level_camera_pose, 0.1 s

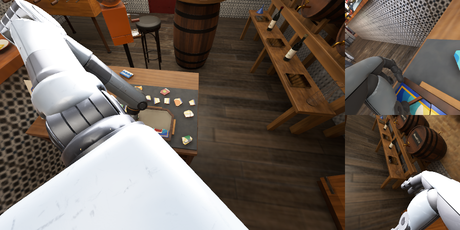R 532 167 107, 0 100 0, 73 0 68, 96, tips 17 -13 122, 29 106 123, 6 107 125, -18 107 121. L -242 652 319, -1 100 -1, 55 1 83, 23, tips 17 -19 108, 26 -74 109, 6 -45 63, -14 -43 56. Base. Head 47 57. Camera 1513, 0 84 54, 100 0 0
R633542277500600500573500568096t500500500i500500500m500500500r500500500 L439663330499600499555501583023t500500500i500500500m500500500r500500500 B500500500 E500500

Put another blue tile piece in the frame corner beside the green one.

L440664330499600500555501583009t502495499i499505498r500501500
